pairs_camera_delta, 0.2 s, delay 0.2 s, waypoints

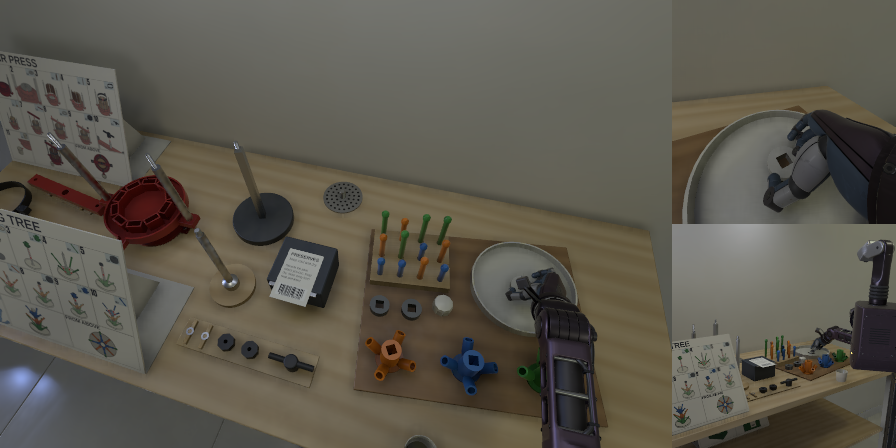R 384 122 766, -25 6 97, 85 -46 25, 33, tips 13 8 92, 12 71 93, 5 37 62, -8 34 56, -18 33 50. Base. Camera 747, -5 -56 -83

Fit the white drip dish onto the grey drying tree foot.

position x=+1 y=+4 z=+8 rotation rx=-0.3 ry=-0.4 rz=+0.3 grip=+1 thumb thumb_x=+0 thumb_y=+0 thumb_z=+0 index index_x=+0 index_y=+0 index_z=+0 middle middle_x=+0 middle_y=+0 middle_z=+1 ring ring_x=+0 ring_y=+0 ring_z=+0 little little_x=+0 little_y=+0 little_z=+0 | base forward=+0 left=+0 turn_left=+0.0
